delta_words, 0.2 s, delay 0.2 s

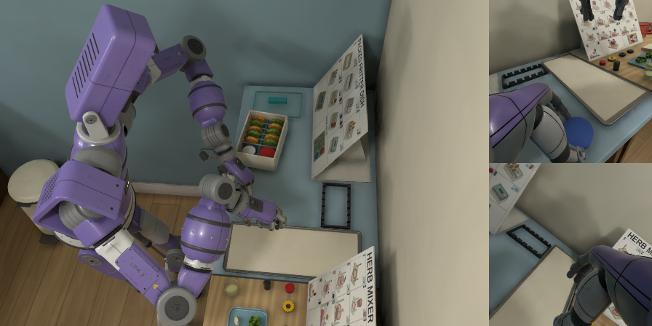R -40 1212 673, -1 100 0, 100 1 -6, 63, tips 15 8 125, 23 86 125, 6 85 126, -10 40 66. L -124 1362 844, -18 89 -42, -92 0 39, 32, tips 15 -15 124, 15 -79 126, 6 -44 69, -10 -41 61. Base. Camera 1395, -6 81 59, 100 8 0

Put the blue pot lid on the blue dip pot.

R right 0 open 1t500500500i500500500r500500500 L right 11 up 33 away 51 cw 11 close 15t500495500i500504500m500500500r500500500 B500500500
